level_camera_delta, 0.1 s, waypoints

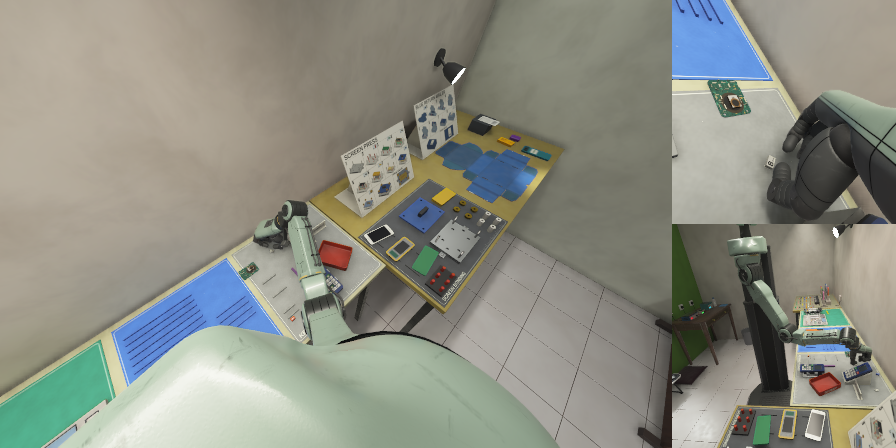R -266 785 502, -2 100 1, -98 -3 19, 8, tips 23 37 129, 24 75 131, 8 52 89, -13 48 79. Base. Head 40 52. Camera 805, 0 78 62, 100 0 0

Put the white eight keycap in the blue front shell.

R500501499500500500499t500500500i500500500m500501499r500500499 B500500500 E499500
